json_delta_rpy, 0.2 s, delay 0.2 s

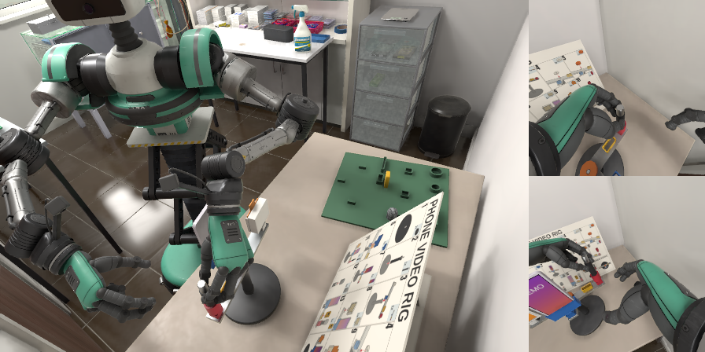R 609 163 212, -31 70 -64, 92 40 -1, 72, tips 14 3 124, 24 90 126, 6 91 125, -10 40 66, -21 39 60. L 624 293 223, 34 -45 -83, -80 -60 0, 11, tips 15 -35 124, 25 -61 126, 6 -60 125, -10 -43 56, -22 -41 51. Base. Camera 869 475 721, -72 -14 -68, -7 99 -12

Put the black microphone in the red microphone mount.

{"left": {"position": {"x": 0.1, "y": 0.3, "z": -6.5}, "grip": 0.00, "thumb": {"thumb_x": 0.2, "thumb_y": -1.4, "thumb_z": -0.7}, "index": {"index_x": -0.4, "index_y": 1.0, "index_z": -0.9}, "middle": {"middle_x": 0.1, "middle_y": 1.4, "middle_z": -0.4}}}
